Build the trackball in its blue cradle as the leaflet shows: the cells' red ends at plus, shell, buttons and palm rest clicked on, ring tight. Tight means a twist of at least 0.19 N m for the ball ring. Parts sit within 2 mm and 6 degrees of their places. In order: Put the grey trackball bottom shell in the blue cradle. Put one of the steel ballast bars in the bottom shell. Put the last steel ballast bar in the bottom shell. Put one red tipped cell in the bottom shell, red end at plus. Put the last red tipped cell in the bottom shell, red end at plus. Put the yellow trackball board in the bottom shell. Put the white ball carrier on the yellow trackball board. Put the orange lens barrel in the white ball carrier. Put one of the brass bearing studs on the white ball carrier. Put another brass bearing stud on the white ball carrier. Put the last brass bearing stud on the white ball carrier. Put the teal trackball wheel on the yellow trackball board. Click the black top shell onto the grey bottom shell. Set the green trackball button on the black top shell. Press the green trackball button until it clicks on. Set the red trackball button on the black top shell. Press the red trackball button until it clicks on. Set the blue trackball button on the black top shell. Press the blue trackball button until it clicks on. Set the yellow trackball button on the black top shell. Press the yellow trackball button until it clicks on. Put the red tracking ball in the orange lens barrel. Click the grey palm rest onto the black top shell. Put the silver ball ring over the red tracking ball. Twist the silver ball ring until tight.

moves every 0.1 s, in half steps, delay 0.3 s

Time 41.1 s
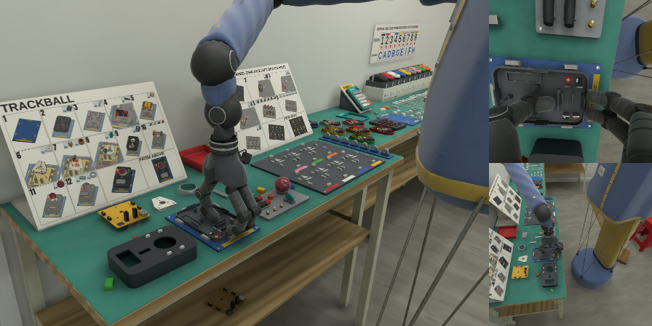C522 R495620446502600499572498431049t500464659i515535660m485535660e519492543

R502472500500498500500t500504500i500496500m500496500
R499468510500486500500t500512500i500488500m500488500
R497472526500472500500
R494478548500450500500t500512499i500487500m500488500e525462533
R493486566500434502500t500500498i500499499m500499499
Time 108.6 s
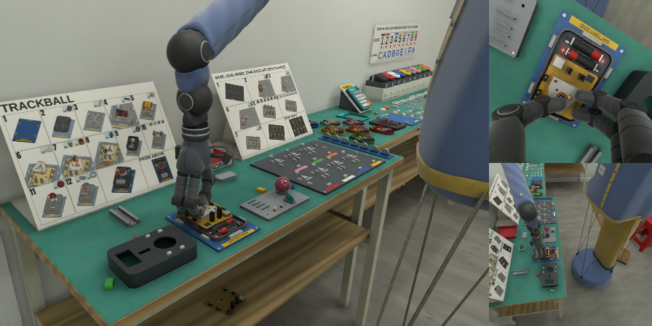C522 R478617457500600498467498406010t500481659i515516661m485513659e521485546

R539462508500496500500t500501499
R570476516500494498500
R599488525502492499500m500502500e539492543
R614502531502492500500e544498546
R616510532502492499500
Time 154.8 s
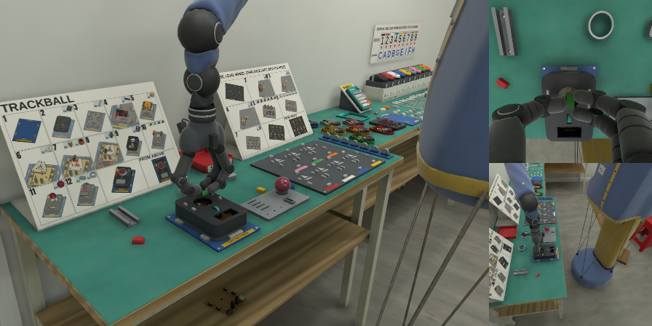C522 R483608466499600500572501569009t500483658i515514659m485515660e523458544

hold
hold
hold
hold
hold
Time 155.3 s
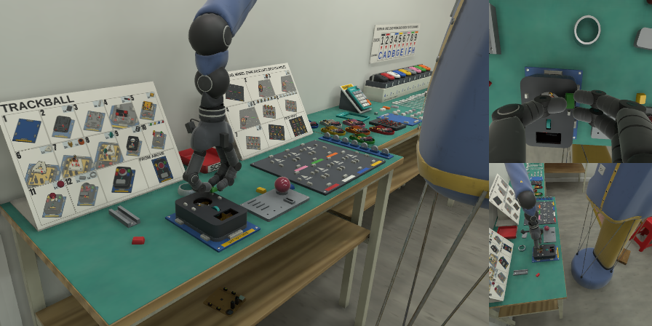C522 R486609470499600500570501571009t500483658i515514659m485515660e525458547

R499496496t500506498m500494497
hold
R501498496
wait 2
R505500497520500520500
R507504496536498538500
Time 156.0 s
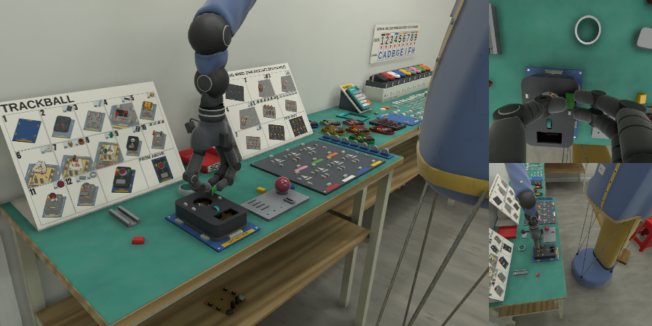C522 R485609470499600500570501571009t500483659i515514659m485515660e525458547

R504506491527498530500e458510446
R503508495e485528486
R502508500
R502504500500500502500
hold
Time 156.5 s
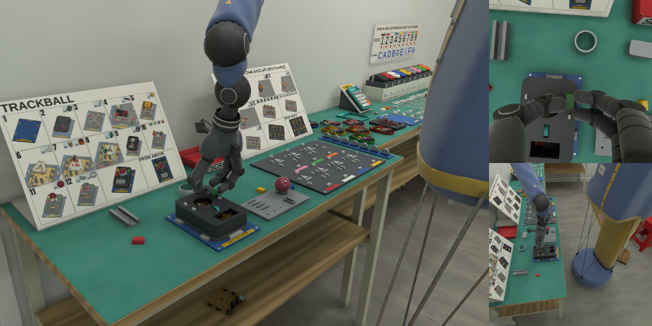C522 R486611469481597517569501572009t500483659i515514659m485515660e518459538

R500500498
Rt500504498i500498500m500496498
Rt500501499i500499500m500498499
Rt500499500i500501500m500501500
Rt500498500i500502500m500502500
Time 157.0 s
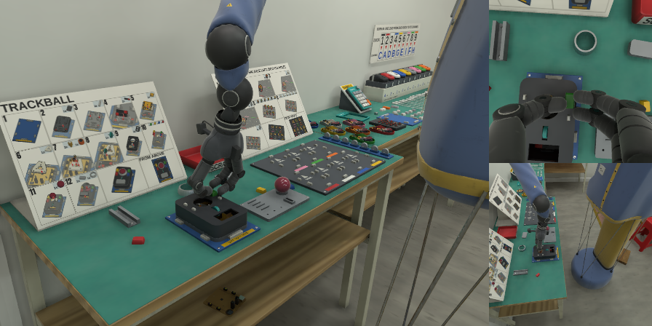C522 R486611470480597516569502572009t500483659i515514659m485515660e518460538

Rt500496500i500504500m500504500
Rt500496500m500504500
hold
Rm500503501
hold
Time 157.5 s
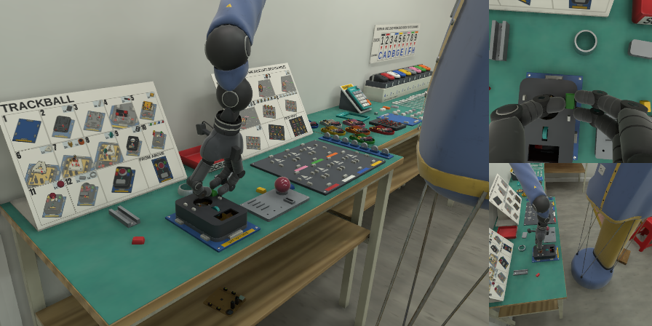C522 R486612470480597516569502572014t500480659i515516659m485517659e518460538

Ri500501500
Rt500501500
R500496498i500502501
R500494498
R501486496
R502482499500500498500
R507488506492500490500
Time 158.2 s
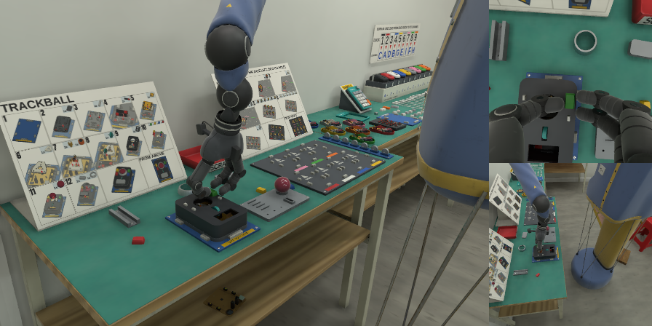C522 R486611470480597516569502572018t500479659i515519660m485520660e518460538

R509494513483500479500
R511498515478500474500
R509502513479500476500
R507512506487500486500
R502518500495500495500
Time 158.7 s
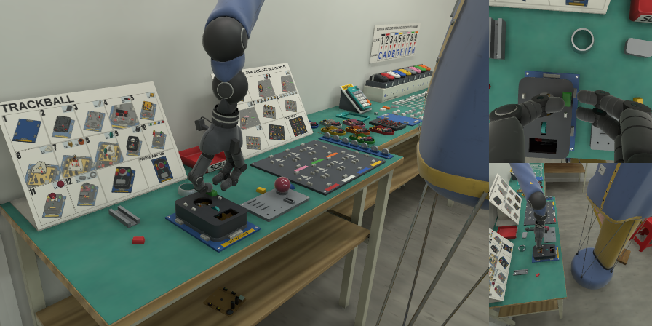C522 R487609472490599509569501572018t500479659i515519660m485520660e525459548

R503514497
hold
hold
R506500500t500498503
R504488499t500498504
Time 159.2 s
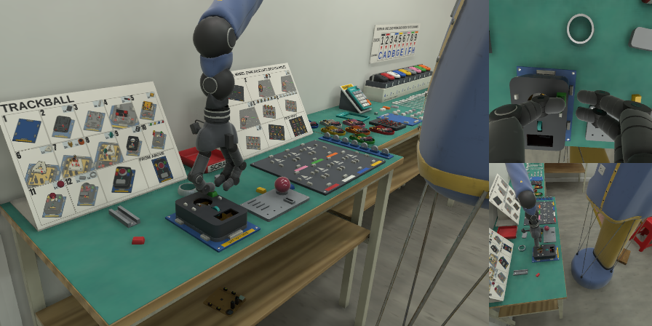C522 R488611473499600500569501572017t500480656i515519660m485520660e528462552

R502476499
R499468496500498500500t500498501i500502500m500502500e504474499
R484468481500490500500t500499499e492472483
R466476464500480500500e475484467
R443494442500466498500
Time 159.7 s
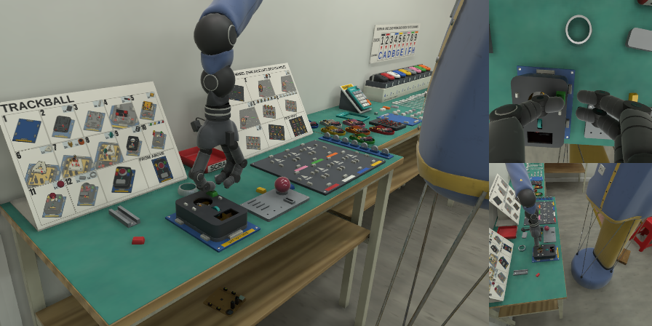C522 R489608473499600500569501572019t500478660i515519660m485520660e529458552

R424508425502454500500
R416520417502450500500
R416526417500450500500e436518405
R418532417500450502500e439520400
R420536419500450502500
